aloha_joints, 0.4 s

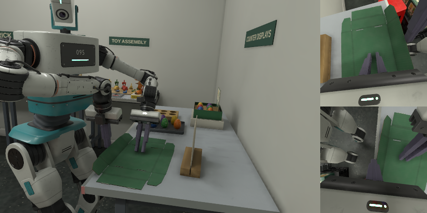R joints 78 38 -96 121 81 -69 -19, 330 -59 822, -6 25 -97, 98 21 -1, 0. L joints 61 36 -81 103 73 -57 -16, 446 8 798, 11 -51 -85, -98 -18 -2, 17. Torso joints 340. Base. Camera 847 -767 1200, -37 90 -24, 92 39 5
[1.067, 0.622, -1.412, 1.800, 1.275, -0.991, -0.281, 0.14, 1.365, 0.670, -1.679, 2.116, 1.406, -1.207, -0.336, 0.00, 0.340, 0.000, 0.000, 0.000]

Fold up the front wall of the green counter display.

[1.058, 0.609, -1.426, 1.771, 1.282, -0.998, -0.302, 0.14, 1.410, 0.632, -1.657, 2.011, 1.479, -1.220, -0.388, 0.00, 0.340, 0.000, 0.000, 0.000]
